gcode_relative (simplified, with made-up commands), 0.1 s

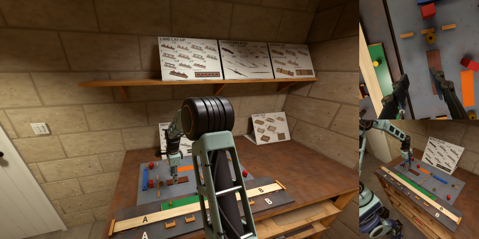R 519 29 110, -1 0 -100, 100 7 -1, 48. Base. Camera 10 114 691, 90 -21 -39, -23 -97 0

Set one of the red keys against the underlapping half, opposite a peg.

G91 G1 X7.6 Y22.2 Z0.0 A-0.1 B0.1 C0.5 S47.9
